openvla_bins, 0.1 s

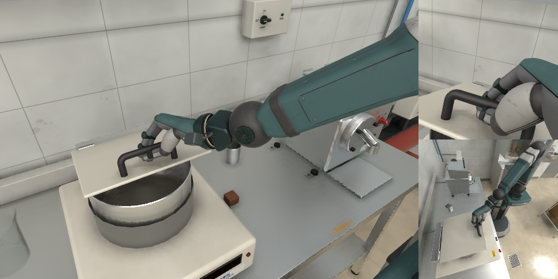R -129 33 557, -65 68 34, -50 -71 49, 0, tips 16 46 121, 21 54 124, 6 43 120. Camera 713, 1 -82 -57

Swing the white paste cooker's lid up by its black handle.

124 112 126 127 131 125 0 128 129 129 128 128 128 128 128 128
